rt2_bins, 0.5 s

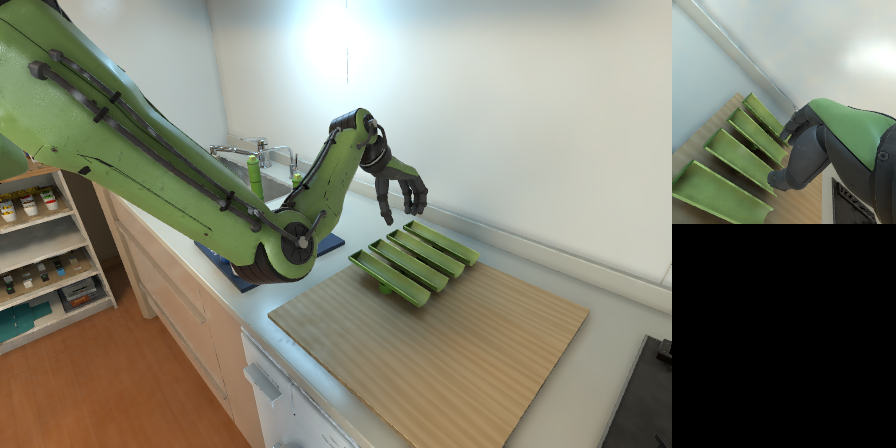R 569 -415 177, -10 -22 -97, 89 -45 1, 50, tips 15 14 124, 21 79 125, 4 79 125, -13 80 122. Base. Camera -118 -548 532, 81 33 -48, 37 -93 -3

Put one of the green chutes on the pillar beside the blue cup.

0 128 128 88 128 128 128 123 128 128 128 128 128 128 128 128 128 128 128 128 128 128 128
